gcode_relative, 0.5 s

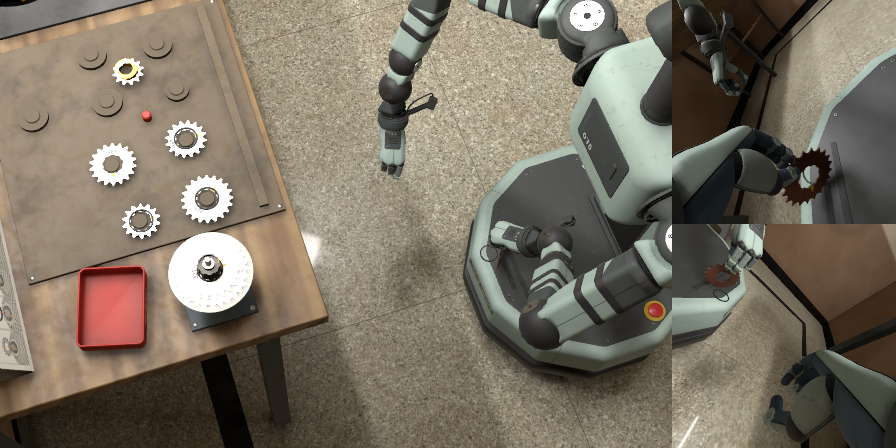R 376 -279 363, 0 0 -100, 36 93 0, 8, tips 14 25 90, 15 54 92, 5 37 62, -8 34 55. L 206 -44 323, -1 1 -100, -60 80 1, 0, tips 14 -34 104, 20 -45 105, 6 -41 105, -8 -37 47. Base. Camera 838 589 2453, -13 -35 -93, -95 32 1

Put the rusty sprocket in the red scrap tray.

T1 G91 G1 X0.0 Y0.0 Z0.0 A0.0 B0.0 C0.0 S8.4
T2 G91 G1 X3.7 Y-3.2 Z0.0 A0.0 B0.0 C0.0 S0.1
